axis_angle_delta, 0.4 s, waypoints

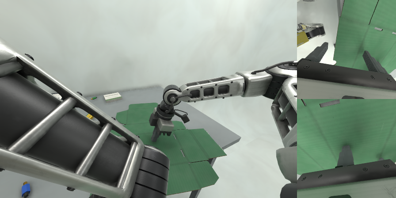R 389 -190 17, 8 26 -96, -97 25 -2, 0. L 261 -85 11, 33 -10 -94, 90 -28 34, 100. Base. Head -25 27. Camera 123 -38 358, 81 -38 -45, -42 -91 0

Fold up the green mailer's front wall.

right position: -0.5 -0.1 -1.0; rotation: -0.12 0.99 0.06 1.3
left position: 1.5 -0.3 0.4; rotation: -0.38 -0.93 -0.04 0.5; gripper: 7.9
